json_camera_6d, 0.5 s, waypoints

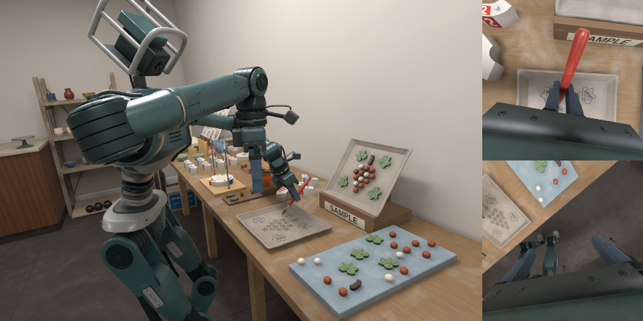R 34 39 647, 8 96 27, 0 27 -96, 110. L 208 139 1082, 48 81 34, 26 24 -93, 13. Base. Camera 528, -8 -96 -27
{"right": {"position": [0.034, 0.039, 0.647], "rotation": [0.997, -0.077, -0.023, -0.001, 0.273, -0.962], "gripper": 0.110}, "left": {"position": [0.208, 0.139, 1.082], "rotation": [0.836, -0.541, 0.094, 0.262, 0.242, -0.934], "gripper": 0.013}, "base": [0.000, 0.000, 0.000]}

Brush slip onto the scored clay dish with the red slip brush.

{"right": {"position": [0.034, 0.038, 0.647], "rotation": [0.997, -0.078, -0.023, -0.001, 0.273, -0.962], "gripper": 0.110}, "left": {"position": [0.200, 0.041, 1.152], "rotation": [0.886, -0.447, -0.121, 0.008, 0.277, -0.961], "gripper": 0.000}, "base": [0.000, 0.000, 0.000]}
